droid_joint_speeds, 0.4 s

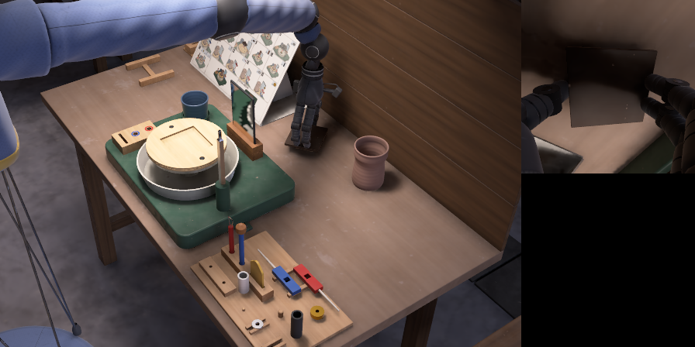R joints 82 -1 -130 36 -65 26 -83, 966 -78 808, -10 -7 -99, -79 -60 12, 85, tips 0 -55 177, 15 52 178, -15 52 178. Torso joints 844. Base. Camera -58 -1430 2106, 41 64 -65, 84 -54 0

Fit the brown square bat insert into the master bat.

[0.27, 0.29, 0.32, 0.73, -0.14, -0.31, 0.46, 0.54, 0.000, 0.000, 0.000, 0.000, 0.000, 0.000, 0.000, 0.000, 0.000, 0.000, 0.000, 0.000, 0.000]
